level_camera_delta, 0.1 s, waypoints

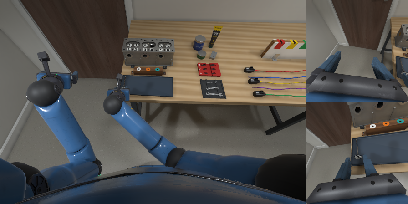R -161 615 437, -6 64 77, 100 4 5, 38. L -379 460 406, -31 53 79, 94 29 17, 94. Camera 671, 0 86 51, 100 0 0

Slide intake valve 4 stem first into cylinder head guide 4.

R499518515500501501500 L500500500500501500500
